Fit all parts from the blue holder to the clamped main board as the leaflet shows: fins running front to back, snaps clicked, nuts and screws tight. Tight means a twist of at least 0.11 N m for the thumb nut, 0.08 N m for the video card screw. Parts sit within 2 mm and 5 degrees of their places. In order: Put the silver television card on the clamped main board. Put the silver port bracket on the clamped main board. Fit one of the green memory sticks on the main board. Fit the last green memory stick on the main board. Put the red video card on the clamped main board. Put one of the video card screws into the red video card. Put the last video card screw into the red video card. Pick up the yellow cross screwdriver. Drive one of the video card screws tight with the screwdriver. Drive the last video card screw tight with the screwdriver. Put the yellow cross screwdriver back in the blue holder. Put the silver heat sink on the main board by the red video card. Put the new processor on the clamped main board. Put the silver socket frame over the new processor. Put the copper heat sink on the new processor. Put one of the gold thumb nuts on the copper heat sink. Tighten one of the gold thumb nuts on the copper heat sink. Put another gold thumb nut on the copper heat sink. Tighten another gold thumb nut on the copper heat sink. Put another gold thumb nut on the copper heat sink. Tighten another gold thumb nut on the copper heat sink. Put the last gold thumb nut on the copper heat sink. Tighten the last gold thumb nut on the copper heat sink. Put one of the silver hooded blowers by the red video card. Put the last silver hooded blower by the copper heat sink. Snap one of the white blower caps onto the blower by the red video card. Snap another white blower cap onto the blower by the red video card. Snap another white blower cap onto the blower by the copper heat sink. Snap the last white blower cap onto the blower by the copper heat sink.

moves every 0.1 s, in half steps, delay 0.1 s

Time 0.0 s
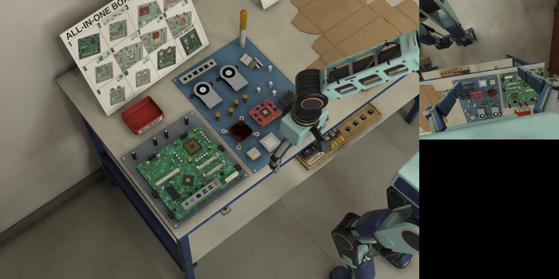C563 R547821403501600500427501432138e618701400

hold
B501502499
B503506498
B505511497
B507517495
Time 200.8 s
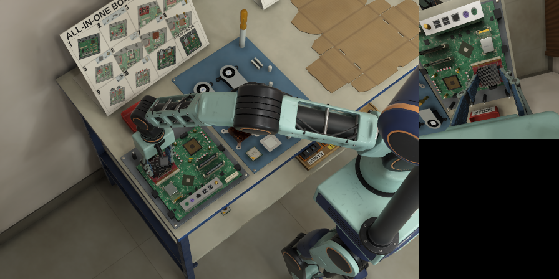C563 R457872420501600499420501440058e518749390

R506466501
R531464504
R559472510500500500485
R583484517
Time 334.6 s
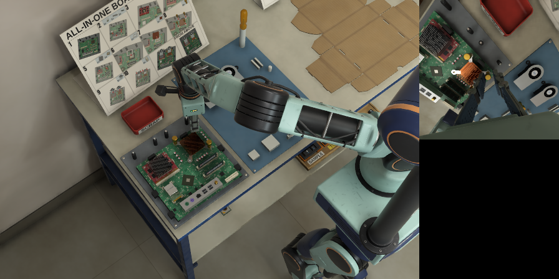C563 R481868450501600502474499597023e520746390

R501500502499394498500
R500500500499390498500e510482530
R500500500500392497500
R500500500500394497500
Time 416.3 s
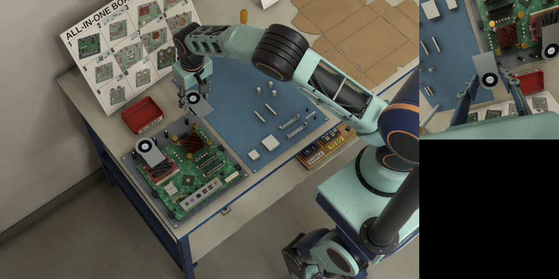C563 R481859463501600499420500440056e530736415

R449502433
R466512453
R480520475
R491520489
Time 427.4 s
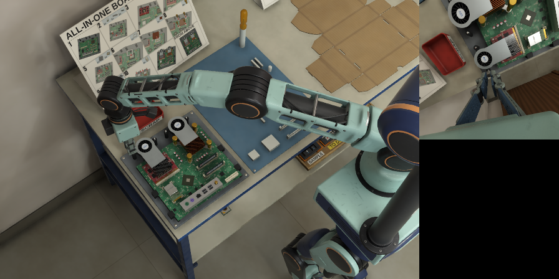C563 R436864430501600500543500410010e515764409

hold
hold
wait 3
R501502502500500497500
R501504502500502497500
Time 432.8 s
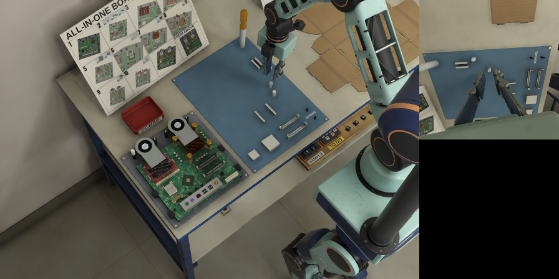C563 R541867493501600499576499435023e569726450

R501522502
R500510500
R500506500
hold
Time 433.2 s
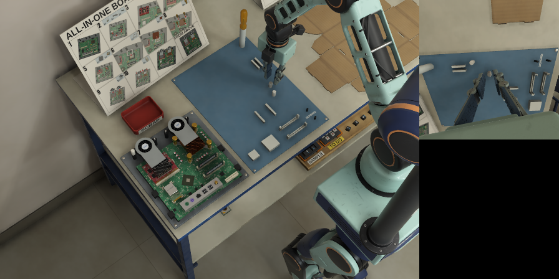C563 R542872493501600500576499435023e567729453

R500500500
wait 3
R499514498
R499526498e489518509
R500526500e492518509
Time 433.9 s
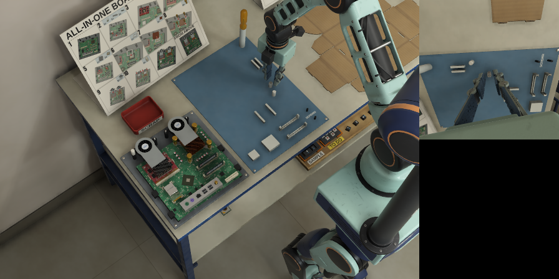C563 R542874493502600500576499435023e567730453

R500516500500500503500e496512508
R500508500e498506504
R500502500500500500500e498502501
hold
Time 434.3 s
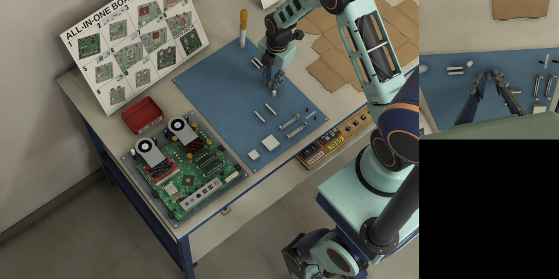C563 R541877493500600499576499435023e565733455

R500500500500500500476
hold
hold
hold
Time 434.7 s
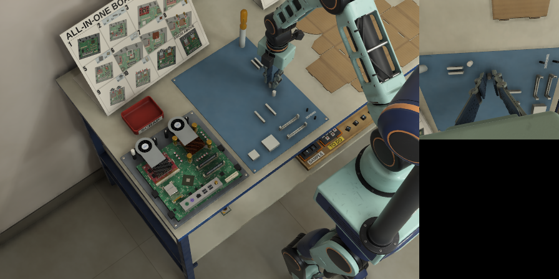C563 R541877493501600499576499435012e565733455

hold
hold
hold
hold
R500482500
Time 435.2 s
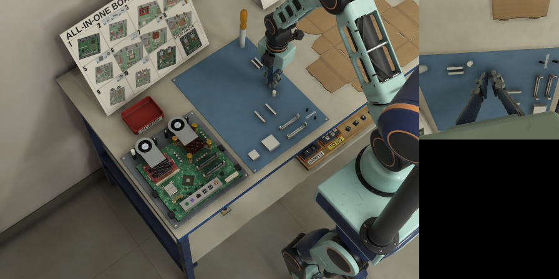C563 R541877493501600499576499435011e565733455

R500460500
R500432500
R495418496
R475428484
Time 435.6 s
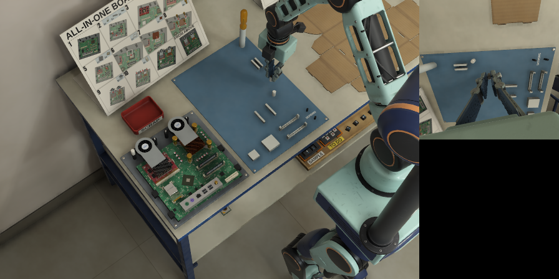C563 R541866493500600500576500435011e568727451

R450448471
R425474459
R411490450
R408500447
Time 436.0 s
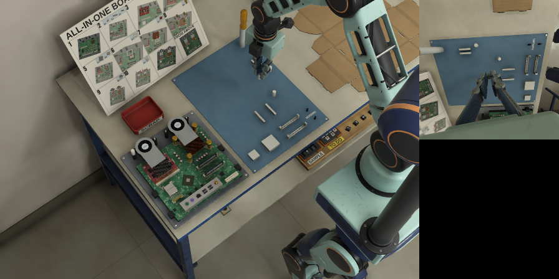C563 R529857486501600500576499435011e566721443

R406502446
R407502448
R406500446
R407500445e448516465
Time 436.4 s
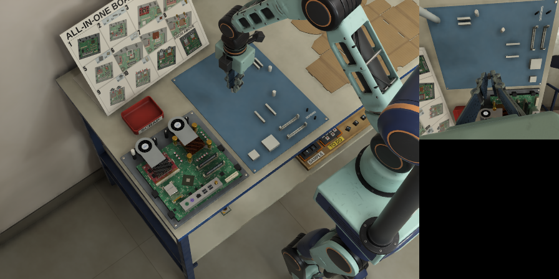C563 R509857475501600500576499435011e555723437

R407500445e448520465
R407500445
R408500447
R410502448
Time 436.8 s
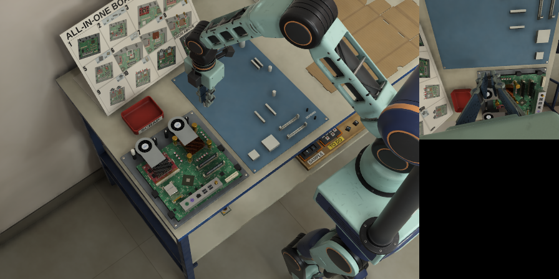C563 R488857463502600500576499435011e544728430

R408502447
R408500447
R410500448
R414504450
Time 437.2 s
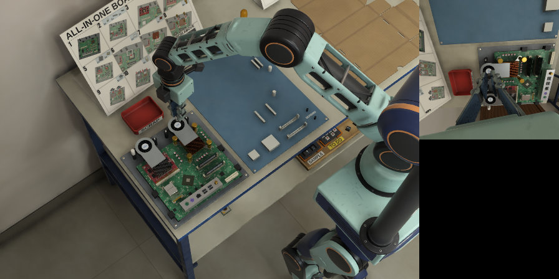C563 R468857451502600500576499435011e534735424

R425510455500500500500
R447522467
R469532483501500502500
R488528494
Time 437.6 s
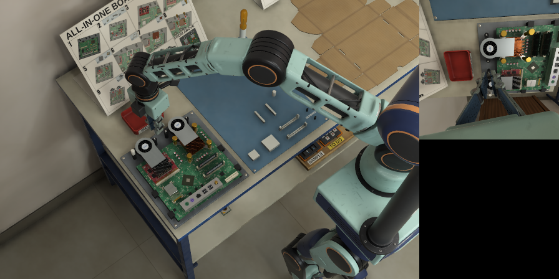C563 R454860443502600500576498435011e525746419

R496518498
R500508500
R501504502
R501502502
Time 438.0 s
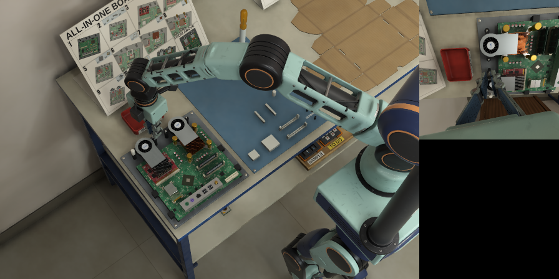C563 R453864443501600501576499435011e523749419

hold
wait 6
R499504498
R499508498
R500510500
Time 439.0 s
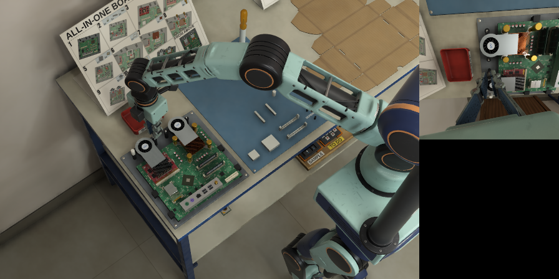C563 R453864443501600501576499435011e523750419

R500510500
R500510500
R500510500
R500510500
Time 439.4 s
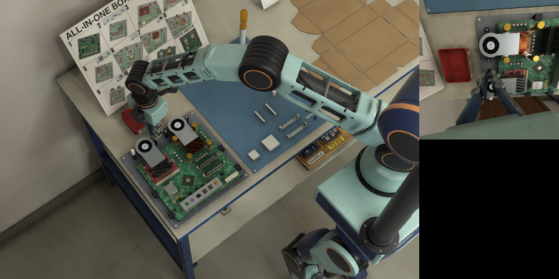C563 R453866443502600501576499435011e523751419

R500510500
R500512500
R500512500
R500512500
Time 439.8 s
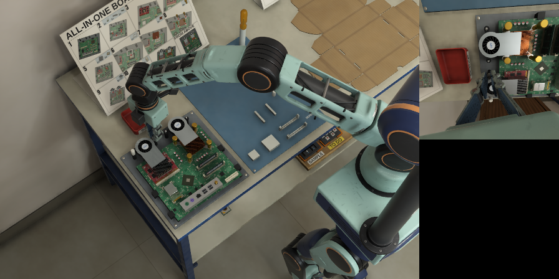C563 R453869443502600501576499435010e522752419

R500514500
hold
hold
R502508499
R502504499499500498510
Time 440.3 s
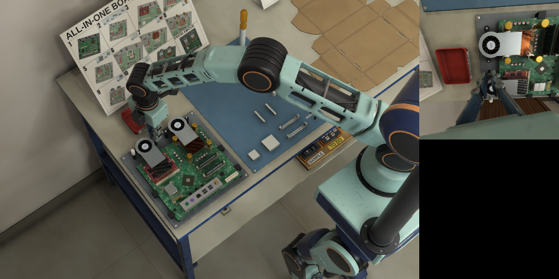C563 R453869443501600500576499435010e522753419

R502502499499500498508
hold
hold
R498496501
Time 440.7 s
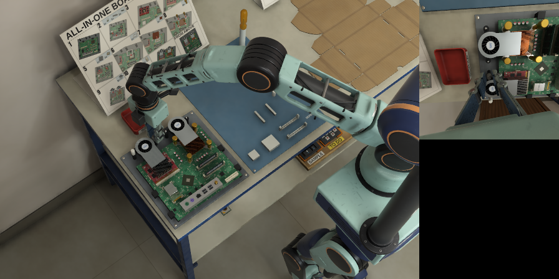C563 R453869442502600500576499435019e522753420

R498482501
R504468502
R527462512500504500500
R551466524500508500505
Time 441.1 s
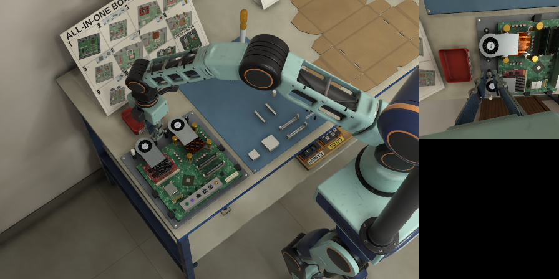C563 R454865443502600500576499435019e523750419

R572478535500510500500e537442509
R589492543500512500500
R597500547499514498500
R599500547499514498500
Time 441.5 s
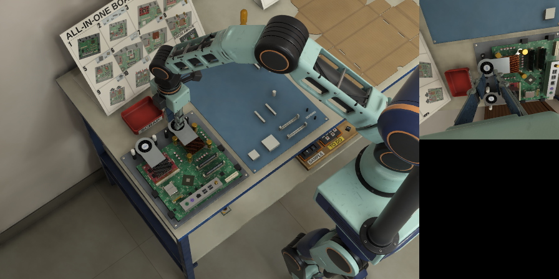C563 R470861451501600500570500428024e531738422

R598500546499512498500
R597500547500512500500
R597500547502512499500
R595500545500514497500
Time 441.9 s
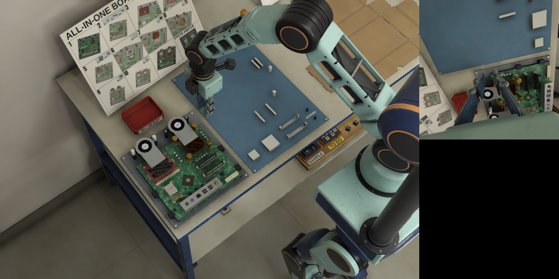C563 R492861461500600500563500422024e542729428

R598498546499514498500
R597498547499512498500e541478521
R598500546499512498500
R595500545500514500500
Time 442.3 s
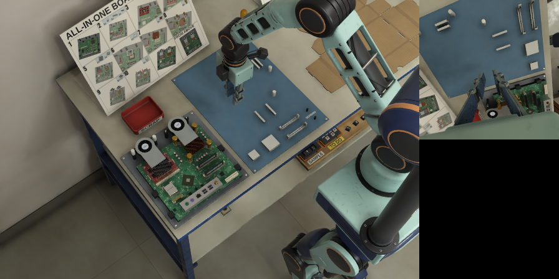C563 R513861471501600499555499416024e551723433

R597500547502514499500
R595502545500512497500
R582512538499510498500
R567524532500508500500
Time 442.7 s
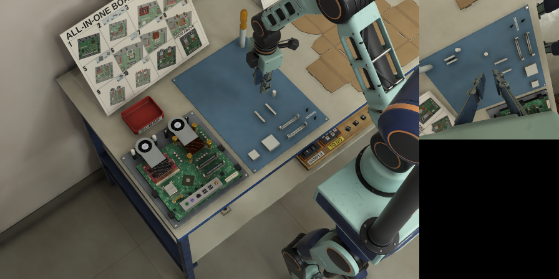C563 R534861480501600499546499411024e562720438

R543540520502506499500
R523548510
R508538504
R504524502
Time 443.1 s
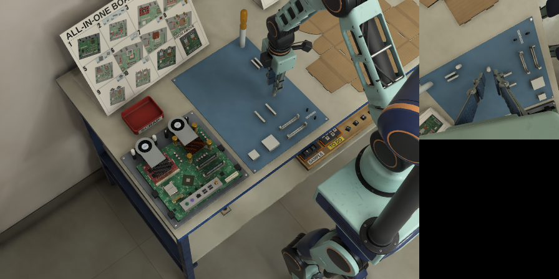C563 R542870484501600499543499410024e565724445

R500510500
R499506498
hold
hold
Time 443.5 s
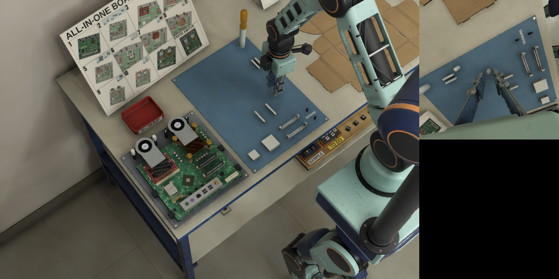C563 R542872484501600499543499410024e564726447

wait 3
R500514500
R500528500
R500526503
R500516500
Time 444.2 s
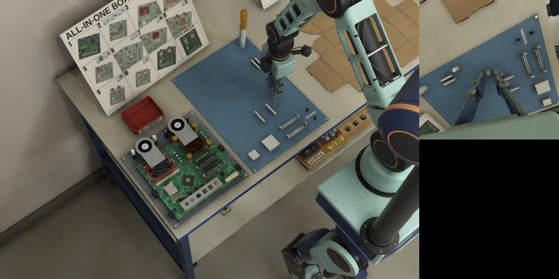C563 R542875484501600499543499410024e563728449

R500508500
hold
R500500500
R500500497500500503476
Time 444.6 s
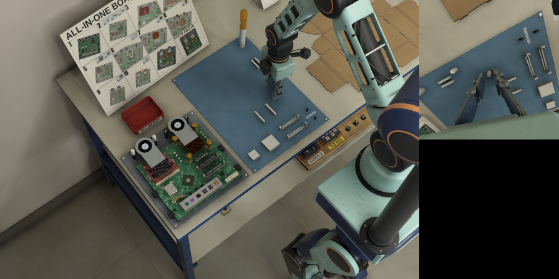C563 R542877484501600499543499410024e562730450

hold
R500500500500502500500
hold
hold
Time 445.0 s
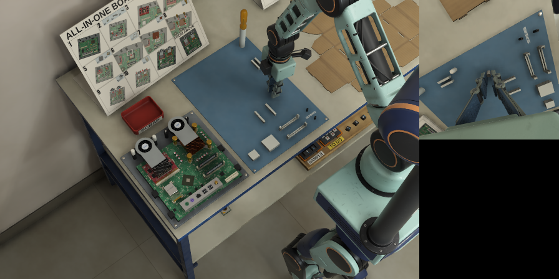C563 R542877484500600499543499410011e563730450

hold
hold
hold
R500482500
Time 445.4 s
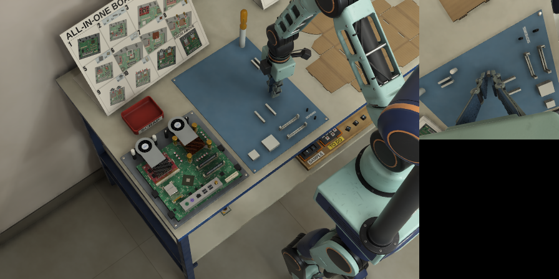C563 R542877484500600499542499409011e562730450

R500460500
R498434501e515458463
R493418498e515450453
R472426486
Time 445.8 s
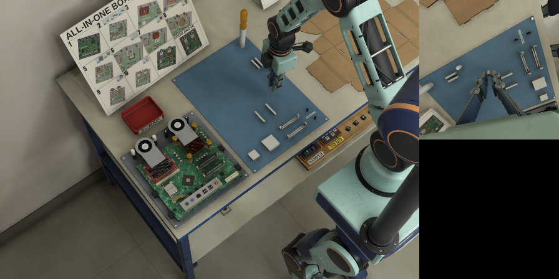C563 R542867484500600500542500409010e565724446

R448450475
R422476467
R405490459
R400498456500498500500
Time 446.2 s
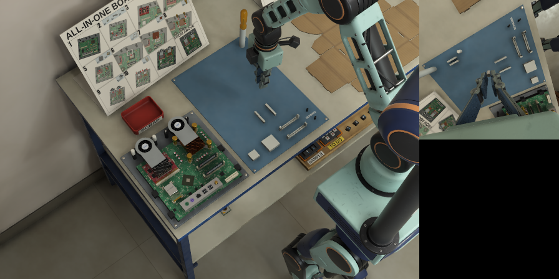C563 R529857478501600500542499409011e562718436

R400500456
R403502456
R404502458
R403500456
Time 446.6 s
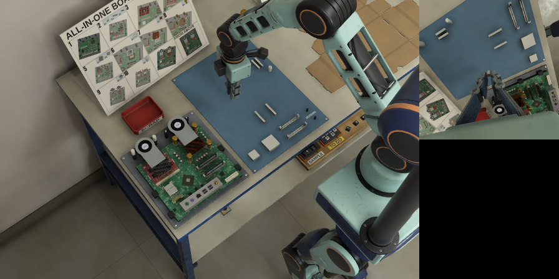C563 R507857469501600500543499410011e552722431

R403500456
R403500456e452530471
R401502457e451534469
R403502456
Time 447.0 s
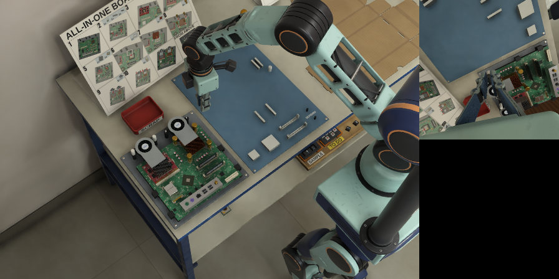C563 R486857459501600500543499410011e541728425

R406500456
R410502458
R420510465
R446522476
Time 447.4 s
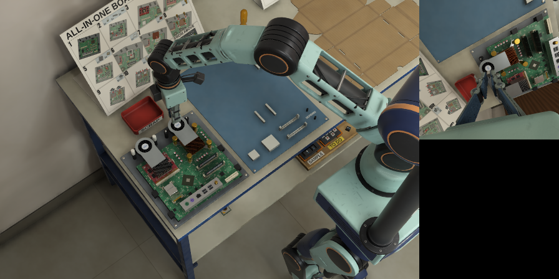C563 R465858450502600500543499410011e531737419

R470530488
R488526494
R496516498
R500510500
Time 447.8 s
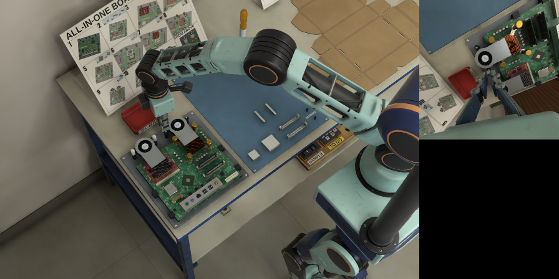C563 R459863447501600500543500410011e525744418

hold
R501502502
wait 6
R500502500
R499504498499500498500
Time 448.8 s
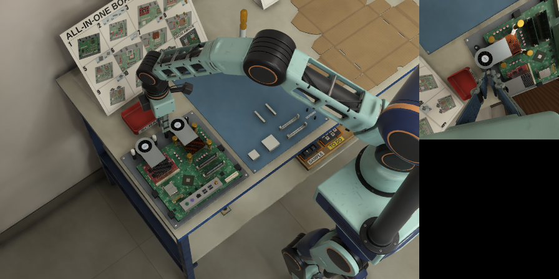C563 R459864448501600500543500410011e525745419

R500506497
R500510500
R500510500
R500510500
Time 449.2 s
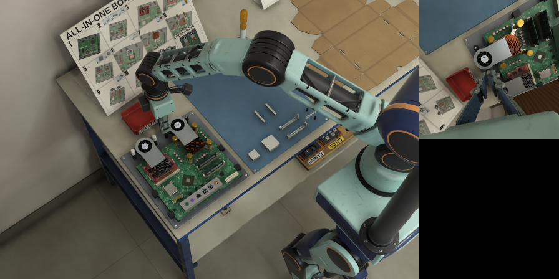C563 R459865447502600500543499410011e525746419

R500510500
R500510500
R500510500
R500510500
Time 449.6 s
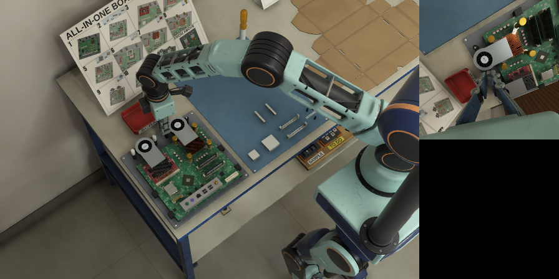C563 R459868447502600500543499410011e524748419

R500510500
R500512500
R502514499
hold
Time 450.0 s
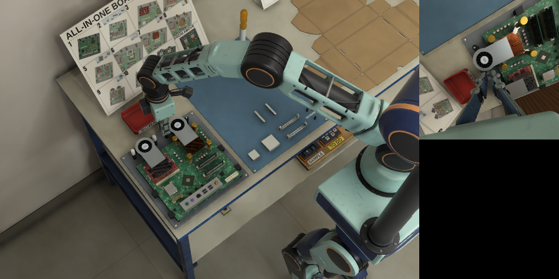C563 R459869448501600500543499410010e524748419

R502512499
hold
hold
R502506499
R502502499500500500510
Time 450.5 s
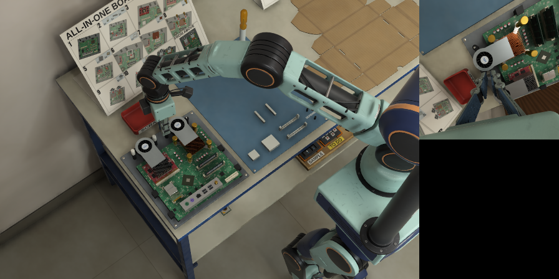C563 R459869448501600500543499410010e524748419

R502502499500500500508
hold
hold
R500496500
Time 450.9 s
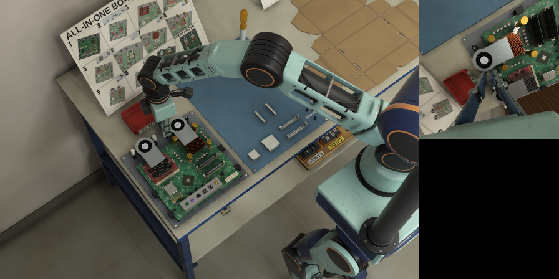C563 R460869447501600500543499410019e524748419

R501482502
R505466504
R525460519
R547468535500502500505
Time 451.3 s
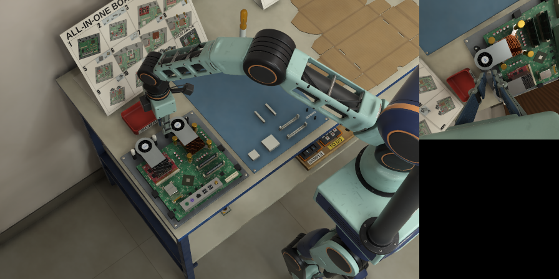C563 R461864448501600500543500410019e525745419

R567482552
R582494563499502498500
R588500568499504498500e537472532
R590500567
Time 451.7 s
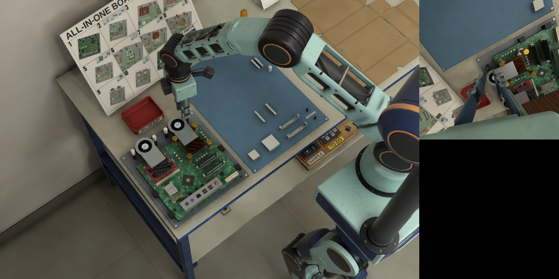C563 R476861460501600500541499409024e533737425

R588500566500502500500
R587500567500504500500
R586500565
R588500566500504497500
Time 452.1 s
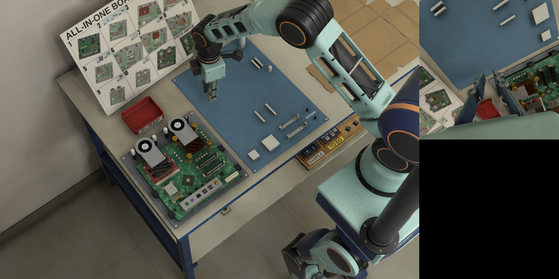C563 R496861474500600499539499408024e542731432

R588498566
R587500564500502500500
R588500566500504500500
R588500566e536496530
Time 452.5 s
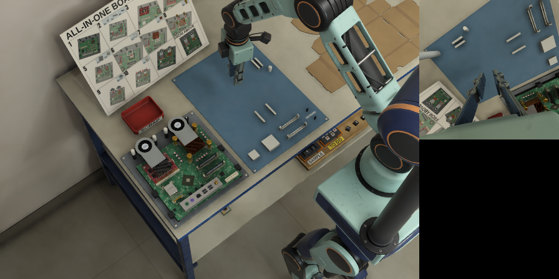C563 R515861488500600499537499407024e552729441

R590500567502504499500e536500530
R586502562
R577508557
R565520548500502500500
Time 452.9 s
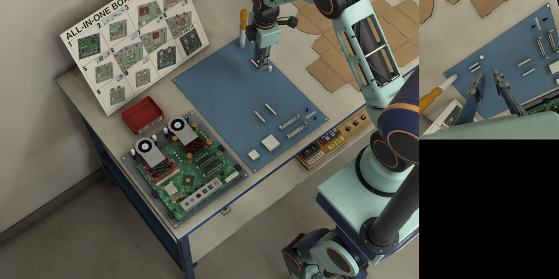C563 R534861502501600499535499406024e562728448

R543540533
R522550516502502499500
R508542507
R502524503
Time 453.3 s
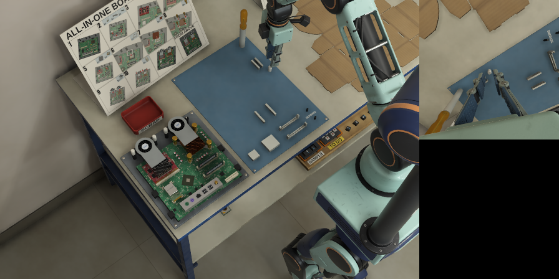C563 R542870508501600499534499406024e566734456

R500512500
hold
R500502497
hold
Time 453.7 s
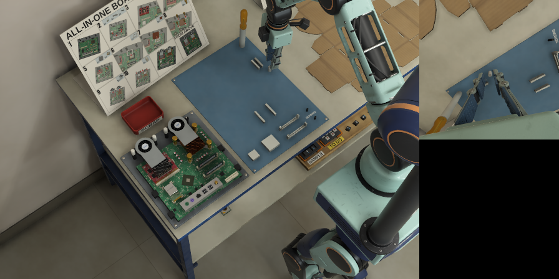C563 R542872509501600499534499406024e565736457

hold
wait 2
R500514500
R500526500
R499528498
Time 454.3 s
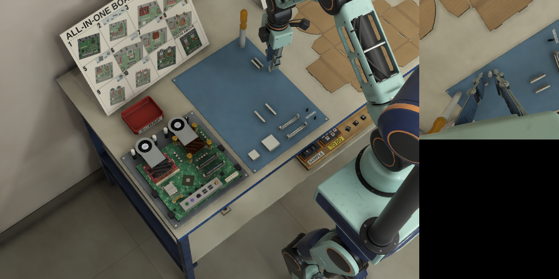C563 R542873508501600499534499406024e565737457

R499516498
R499508498
hold
hold
